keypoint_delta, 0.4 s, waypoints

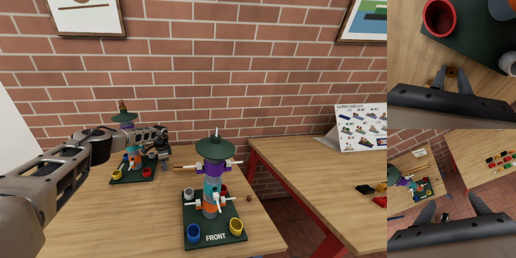R 365 62 79, 3 82 57, 100 0 -5, 79. L -160 484 544, 0 100 0, -34 0 94, 27. Base. Camera 499, 0 43 90, 100 0 0

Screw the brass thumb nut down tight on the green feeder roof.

L499467499504499492498499510 B500500500
